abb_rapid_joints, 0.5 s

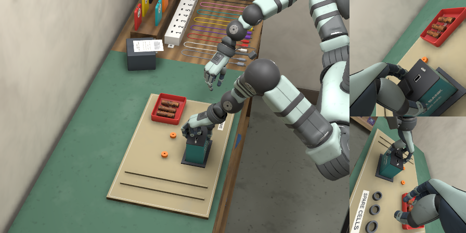R joints 148 48 26 118 22 -19 -75, 463 -196 998, -1 0 -100, 58 81 0, 13, tips 12 22 104, 13 57 106, 6 37 62, -8 34 55. L joints 133 -6 47 112 48 10 24, 481 0 940, 1 -1 -100, -100 -2 -1, 54, tips 13 -5 105, 20 -72 105, 5 -73 105, -8 -36 48. Torso joints 721. Base. Camera 265 1357 2236, 16 -73 -66, -97 -23 2
T_ROB_R: MoveAbsJ [147.8,48.3,25.8,117.7,21.7,-18.8,-74.6], vmax, fine, tool0;
T_ROB_R: g_MoveTo 12.7;
T_ROB_R: Set_thumb [12.5,21.5,104.2];
T_ROB_R: Set_index [12.9,56.9,105.5];
T_ROB_R: Set_middle [5.6,36.8,62.1];
T_ROB_R: Set_ring [-8.2,33.8,55.0];
T_ROB_L: MoveAbsJ [132.7,-6.2,47.1,112.0,47.7,10.1,23.6], vmax, fine, tool0;
T_ROB_L: g_MoveTo 54.4;
T_ROB_L: Set_thumb [12.9,-5.4,104.7];
T_ROB_L: Set_index [20.1,-72.2,105.4];
T_ROB_L: Set_middle [5.3,-72.6,105.0];
T_ROB_L: Set_ring [-8.4,-35.7,48.3];
Set_torso [721.1];
Set_base [0.0,0.0,0.0];

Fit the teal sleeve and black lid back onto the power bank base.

T_ROB_R: g_MoveTo 12.1;
T_ROB_R: Set_thumb [12.6,21.8,104.3];
T_ROB_R: Set_index [12.9,56.8,105.5];
T_ROB_R: Set_middle [5.5,36.1,61.7];
T_ROB_R: Set_ring [-8.2,33.8,55.1];
T_ROB_L: MoveAbsJ [132.6,-5.9,47.1,111.9,47.4,10.1,23.4], vmax, fine, tool0;
T_ROB_L: g_MoveTo 66.3;
T_ROB_L: Set_thumb [12.9,1.9,104.6];
T_ROB_L: Set_index [20.2,-79.6,105.3];
T_ROB_L: Set_middle [5.4,-79.4,105.0];
T_ROB_L: Set_ring [-8.4,-35.2,49.8];
Set_base [-0.2,-0.1,0.0];
